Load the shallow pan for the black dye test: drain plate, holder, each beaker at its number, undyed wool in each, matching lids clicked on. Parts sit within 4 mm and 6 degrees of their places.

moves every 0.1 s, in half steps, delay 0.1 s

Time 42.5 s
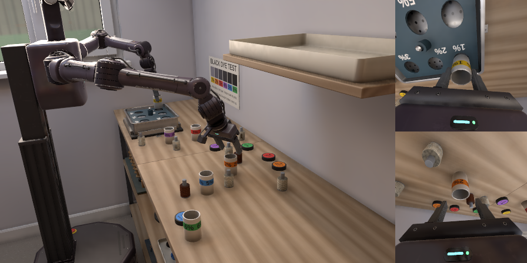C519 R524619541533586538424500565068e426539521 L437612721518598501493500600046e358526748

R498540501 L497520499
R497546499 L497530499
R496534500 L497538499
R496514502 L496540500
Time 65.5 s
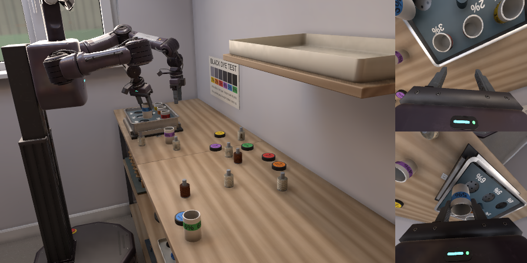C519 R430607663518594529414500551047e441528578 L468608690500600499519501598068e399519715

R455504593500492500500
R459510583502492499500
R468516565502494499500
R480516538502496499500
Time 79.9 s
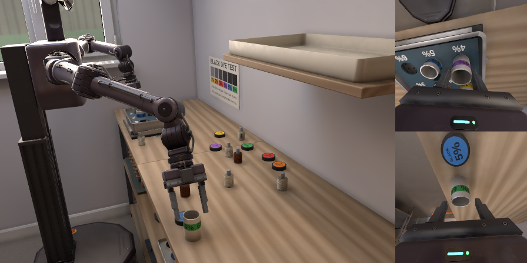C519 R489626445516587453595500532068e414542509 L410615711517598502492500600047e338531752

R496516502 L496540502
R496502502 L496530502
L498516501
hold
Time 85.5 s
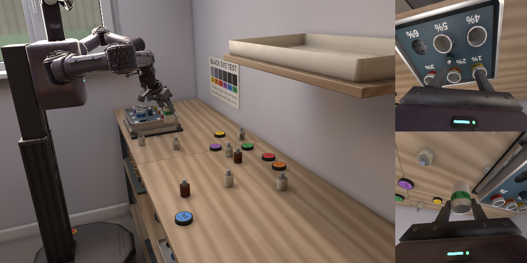C519 R459604636532587538423500564047e435529537 L431606703512599501496499600068e364521745

R417500579502468499500e523498569 L582494447500504504500
R417502579502468499500e520498572 L577496438500504504500
R420506576500470500500 L571498430500504504500e583492422
R422508575500470500500 L564500423500502504500e577486412
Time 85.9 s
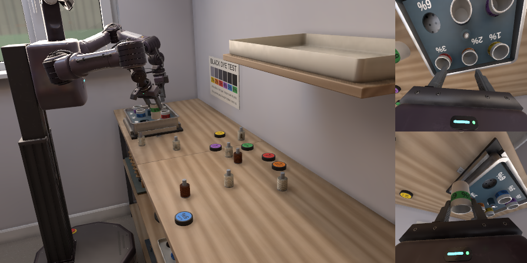C519 R441605654522587545410500543047e440528552 L450605692508600500499500600068e385517731

R428514568501472502500 L557502417500502504500e568488408
R443524553501476502500 L552500412500504504500e563502406
R464524532502482499500 L550502411500504504500e557516404
R484512514502492499500 L551504413500504504500e549518396
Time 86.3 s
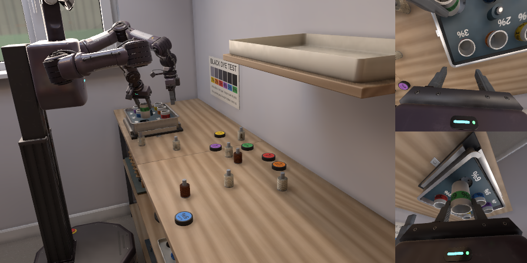C519 R427608668512587548403500525047e442529568 L463605676504600500500500600068e400515711

R496504500 L548504423
R498500496 L542502442501502502500
L526500466
L509498487
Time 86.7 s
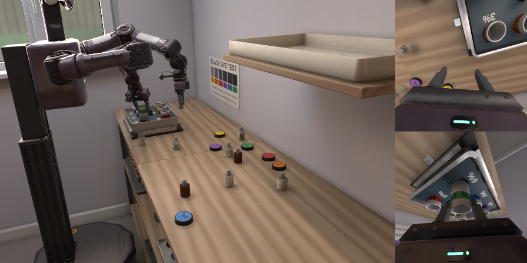C519 R424611671510587549402500519047e442531570 L475607657500600500503500600068e409519690

hold
hold
hold
hold
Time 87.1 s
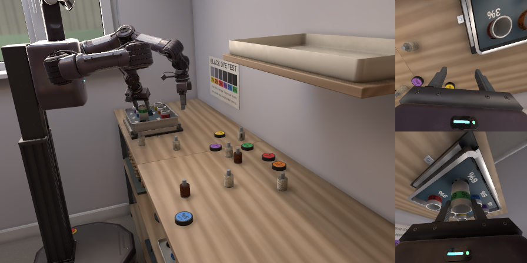C519 R424611671510587549402500519047e442531570 L477607656500600500503500600068e410520687

hold
R499500498
R498500496
hold
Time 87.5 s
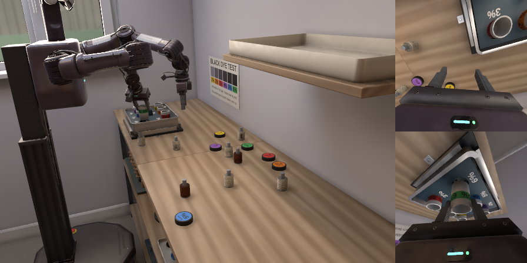C519 R424611671510587549402500519047e442531570 L477607656500600500503500600068e410520687

hold
hold
R496504502
R495510504
R496520502
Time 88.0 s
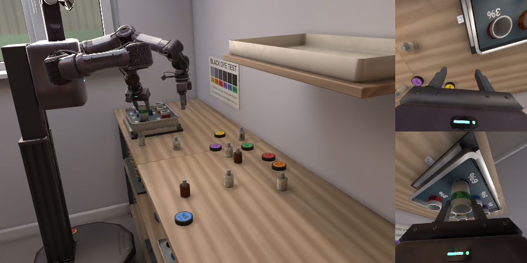C519 R424611670510587549402500519047e442531570 L477607656500600500503500600068e410520687

R497530499
R497538499
R497540499
R497528499
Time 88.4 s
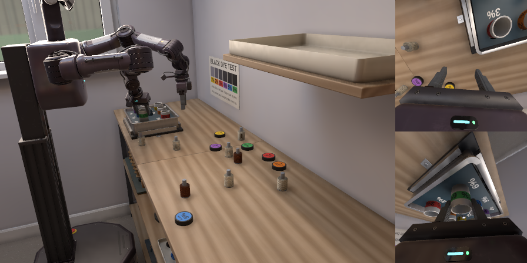C519 R423618671510586549402500519047e443535570 L477607656500600500503500600068e410520687

R497516499
hold
hold
hold
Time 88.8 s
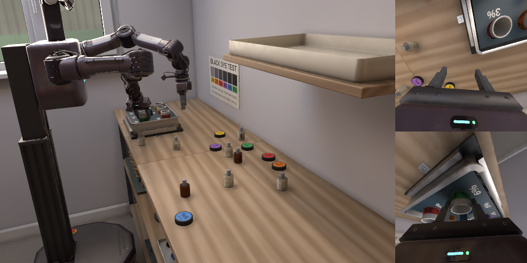C519 R423622671510586549402500519047e443538571 L477607656500600500503500600068e410520687

R499500498500500500521
hold
hold
hold
hold
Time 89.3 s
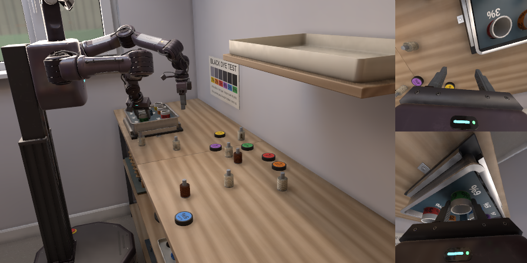C519 R423622671510586550402500519050e443538571 L477606656500600500503500600068e410520687

hold
hold
R496498502
R496482502
R498452501
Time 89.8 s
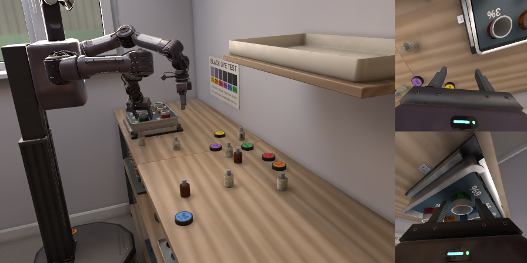C519 R424623671510586549402500519068e443538571 L477607656500600500503500600068e410520687

R500438487496500500500e498458490
R502442466489500501500e496452482
R501454440484500503500e495458465
R500464412480500505500e493464446
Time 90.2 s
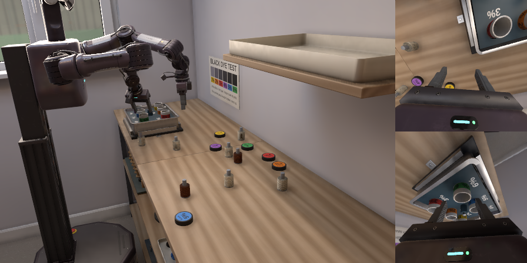C519 R424611667509588546402500519068e442530568 L477607656500600500503500600068e410520687

R502472398480500505500e488470435
R509476395480500505500e484474430
R522480400477500504500e483476433
R541482407476500504500e482480442
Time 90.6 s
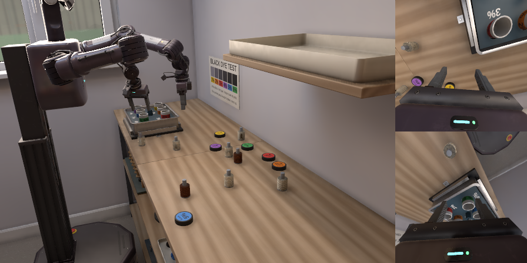C519 R425604646506594533402500519068e439523554 L477607656500600500503500600068e410520687

R559484418476500504500e484480459 L496500502498500501500
R577486432477500504500e483464481
R584488444477498504500e484450503
R589486449477500504500e489454518 L496498502
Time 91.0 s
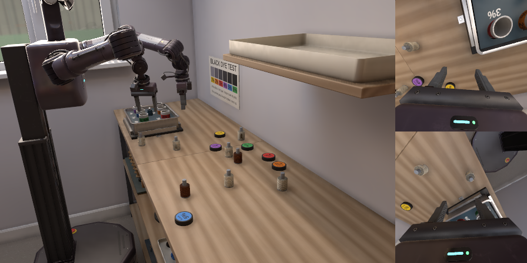C519 R436601629504598518402500519068e435517544 L477607655500600500503500600068e410520687

R578488454482500504500e492464521
R557492456486500502500e492466521
R533494467489500501500e495478518
R511496486
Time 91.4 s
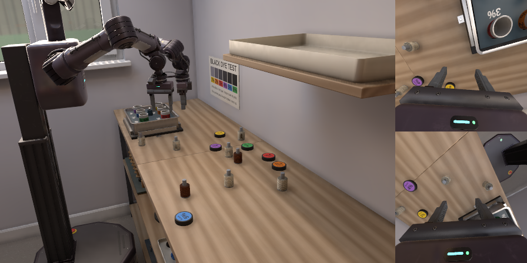C519 R456599617500600502402499519068e432508547 L477607655500600499503501600068e410520687

hold
hold
hold
hold
hold
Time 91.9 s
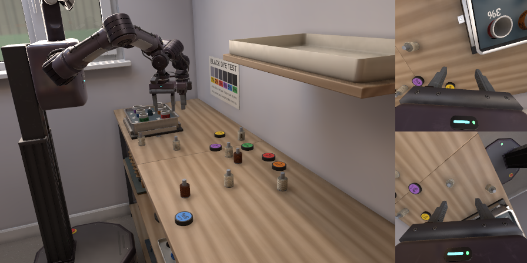C519 R458598615500600500402500519068e432507548 L477606655500600499503501600068e410520687

R495498504
hold
hold
hold
R498504501 L496504502
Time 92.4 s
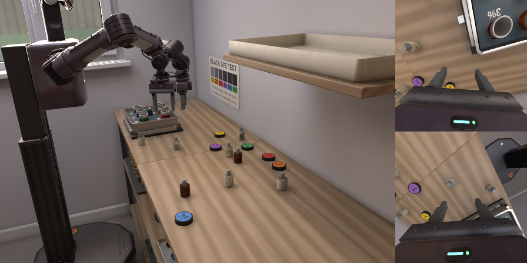C519 R457598615500600500402500519068e432507548 L477607655500600499503501600068e410520687

R498518501e503518507 L496516502e501520493
R496532502e501534508 L496532502e501536493
R496538502e501542508 L496540502e501546493
R498534501e502542505 L496536502e501544493
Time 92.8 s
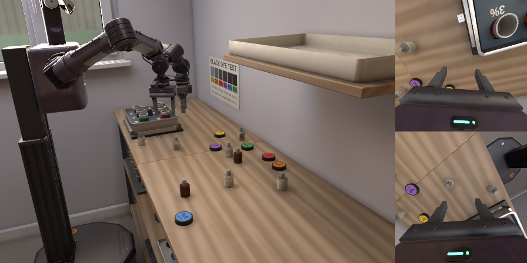C519 R457603615500600500402500519068e432510548 L477611655500600499503501600068e410524687

R498526501e502532505 L496524502e501534493
Re502516505 L496508502
hold
hold
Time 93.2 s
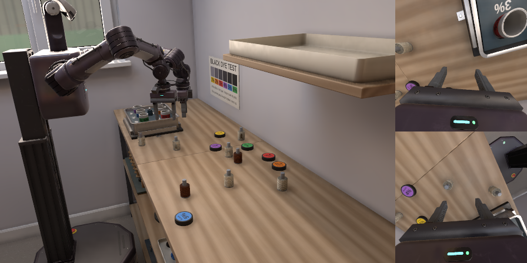C519 R458608615500600500402500519068e432517548 L477617655500600500503501600068e410530687

hold
hold
B500499499
B501492494
B504480486
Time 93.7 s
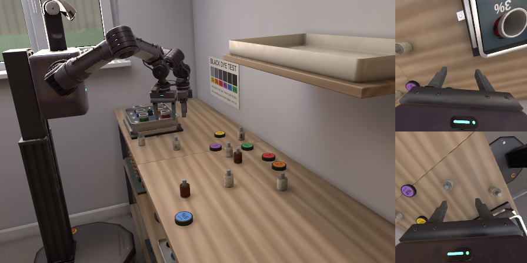C519 R457609615500600500402500519068e432517548 L477617655500600499504501600068e410530686

R499500494500500500500 B506466478
B507456470
B507450465
B507447464
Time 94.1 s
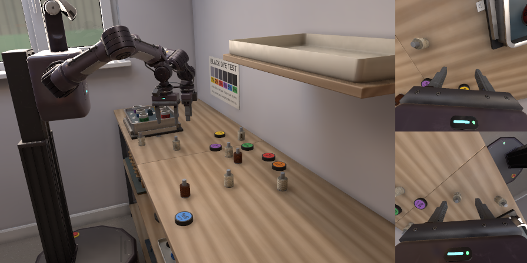C519 R461608600500600499403500524068e433517530 L483617640500600499508501600068e420530669

B507449465
B507454469
B506463474
B504474482
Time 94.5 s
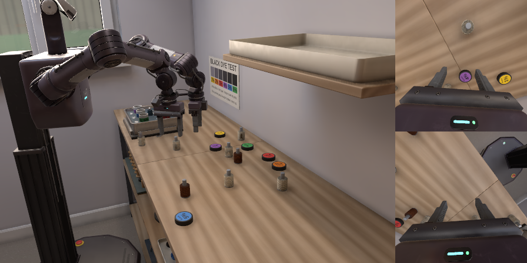C519 R468609563500600500406500534068e432517499 L493617599500600500520500598068e433530639

B502488491
B502494495
B505488490
B510474481
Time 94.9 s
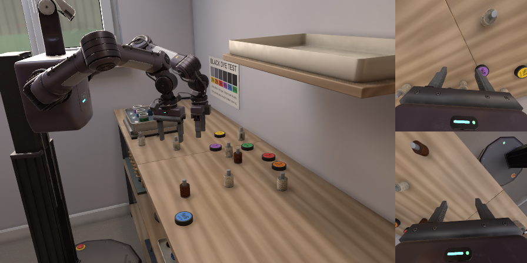C519 R469609547500600500408500539068e431516488 L497617583500600500524500597068e438530629

B514461473
B518452467
B519448463
B519448463
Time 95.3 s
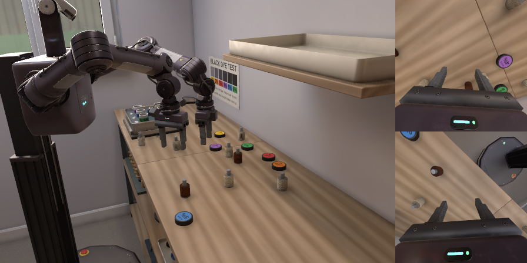C519 R473609523500600500411500546068e430517467 L503617557500600499532501595068e448530605

B517454467
B514462473
B510472479
B506485488
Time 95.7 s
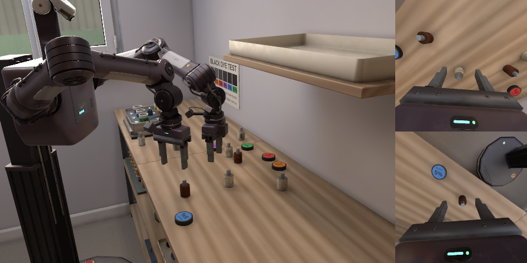C519 R475609490500600500417500555068e426517439 L509617519500600500541500591068e459530575

hold
hold
hold
hold
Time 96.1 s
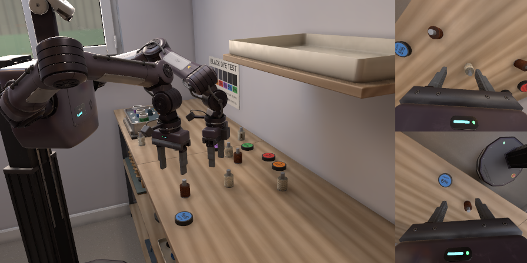C519 R475609484500600500418500557068e426516434 L509616513500600500543501590068e461530569

hold
hold
hold
hold
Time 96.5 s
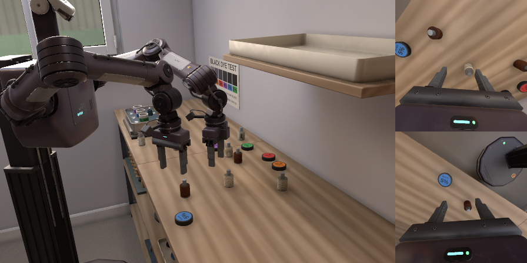C519 R475609484500600500418500557068e425517433 L509617513500600500543500590068e460530569

hold
L497498503500500500468
hold
hold
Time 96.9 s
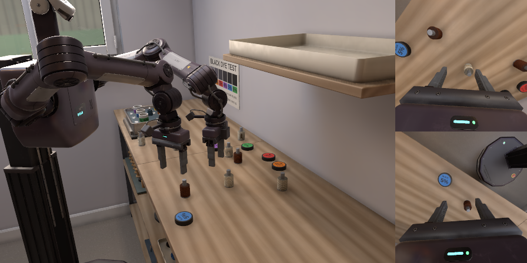C519 R475609484500600500418500557068e425517433 L509617513500600500543500590068e460530568

hold
hold
hold
L502504505
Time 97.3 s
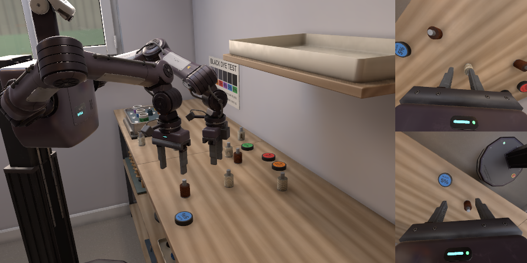C519 R475609484500600500418500557068e425517433 L509617513500600500543500590036e460530568

L515512509
L525518511
L527520512
L527520512
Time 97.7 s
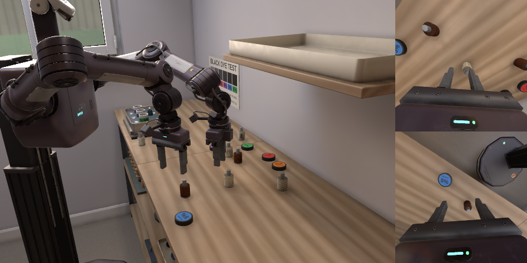C519 R475609484500600500418500557068e425517433 L512619514500600500543500590036e460533566

L528520514
L520522511
L507524506
L500524504
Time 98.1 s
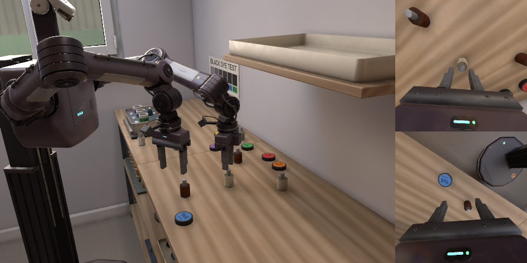C519 R475609484500600500418500557068e425517433 L519624516499600500543500590036e460539561

L495518504
L495510504
L495502504
hold
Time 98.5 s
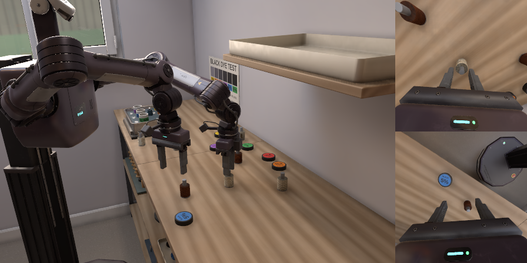C519 R475609484500600500418500557068e425517433 L520628516499600500543500590036e460541560

hold
hold
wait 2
L494498505
hold
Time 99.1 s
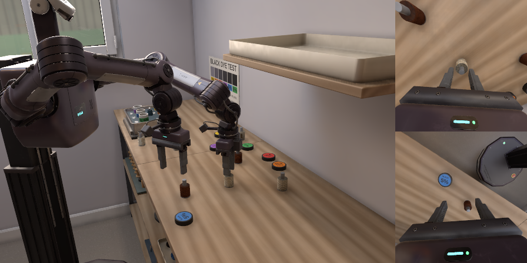C519 R475609484500600500418500557068e425517433 L520628516500600500543500590036e460541561

L494498505
hold
hold
R498498501500500500468 L495498504500500500464
hold
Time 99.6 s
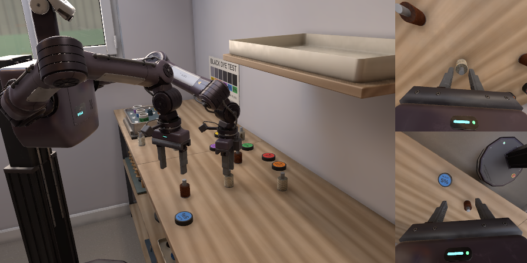C519 R475609484500600500418500557068e425517433 L519628516500600500543500590036e460541561

hold
hold
hold
hold
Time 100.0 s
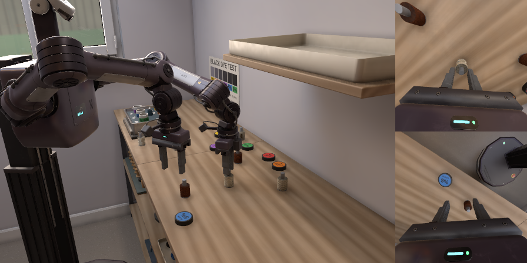C519 R475609484500600500418500557049e425517433 L519628516500600500544500590024e460541561

hold
hold
R497500499
R503498477501510497500 L495488504
R507496448505520496500 L494478505
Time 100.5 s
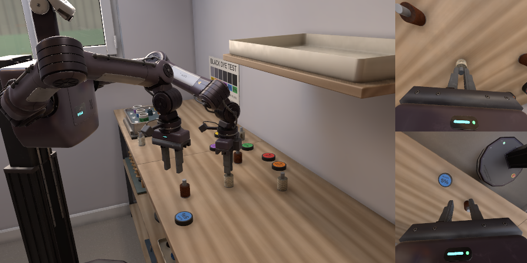C519 R475609484500600500418500557036e425517433 L519628516500600500544500590012e460541561

R513494422506528495500 L477472517
R517496407506532495500 L455470531500498500500
R519496406506532493500e459516459 L432468540e514456593
R517496407505534491500e460514465 L414470543500498500500e506460594
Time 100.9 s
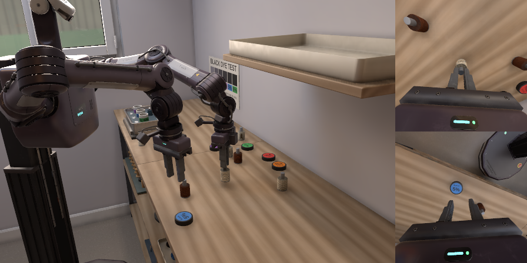C519 R478608467504600504431499572036e417520423 L515623519500600500543500590012e462535571

R516496405503534492500e462518469 L409470546500498500500e500468588
R515498403503534492500e465520472 L412470549e489462577
R513498402505534491500e467520476 L425472563501498502500e482462576
R511500403503534492500e468520477 L441474578501496502500e481474583
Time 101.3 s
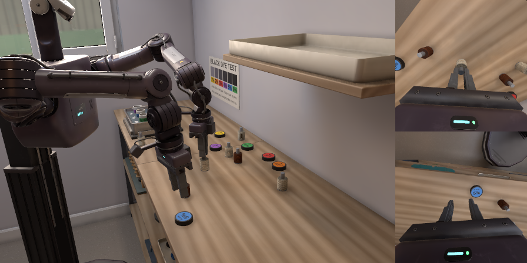C519 R483608446511599506452500588036e407524415 L496616529501600500542500591012e462525593

R510498405502534490500e472518482 L462474590e477484585
R505500405500534491500 L479476599499498503500e470486584
R501500405500534491500 L490478603501498502500e461476575
R500502403500534491500 L493476600501498502500e459476565
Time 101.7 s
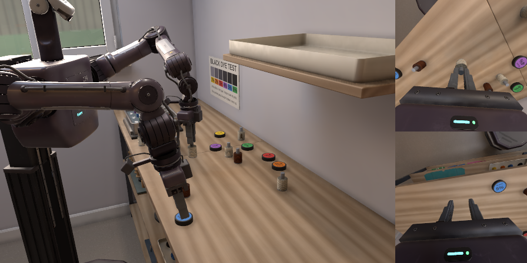C519 R485608423519598505476500597036e399528410 L487610548501600499540501592012e455520613

R495504401499534489500e475532485 L488478580501498502500e466490555
R491504403499534489500 L484486558e474498540
R487504403499534489500 L488492532
R485504404498532490500 L496496511
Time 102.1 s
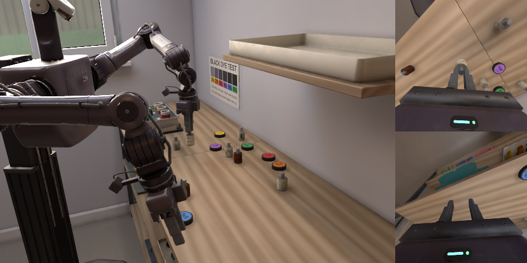C519 R484609401527596499503500600036e392534406 L485606566500600499539501592012e447517627

R483508405496534491500
R479508406496534491500
R475510406496534491500
R470510406496534491500
